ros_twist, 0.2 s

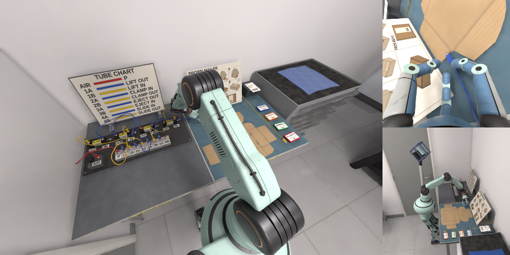R 586 -106 43, 10 -73 -67, -9 67 -74, 27, tips 0 -22 147, 18 11 147, -18 11 147. Base. Head -20 53. Camera 38 185 709, 56 -21 -80, -34 -94 0

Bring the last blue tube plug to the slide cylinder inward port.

twist: {linear: {x: 0.004, y: -0.026, z: -0.007}, angular: {x: 0.00, y: 0.00, z: -0.33}}
gripper: {position: 0.027}
thumb: {thumb_x: 0.000, thumb_y: 0.000, thumb_z: 0.000}
index: {index_x: 0.000, index_y: 0.000, index_z: 0.000}
middle: {middle_x: 0.000, middle_y: 0.000, middle_z: 0.000}
cmd_vel: {linear: {x: 0.000, y: 0.000}, angular: {z: 0.00}}
head: {pan: 0.00, tilt: 0.00}
